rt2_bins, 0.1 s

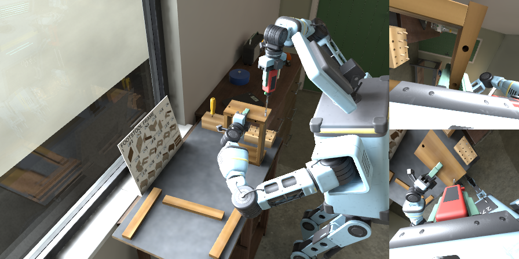R 376 -55 1309, 1 2 -100, -49 -87 -2, 42. L 465 -50 1119, 0 -100 0, 0 0 100, 18. Base. Camera 70 1221 2078, 37 -69 -62, -90 -44 -4

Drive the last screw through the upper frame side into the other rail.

0 128 128 128 128 128 128 181 128 128 128 128 128 128 255 128 128 128
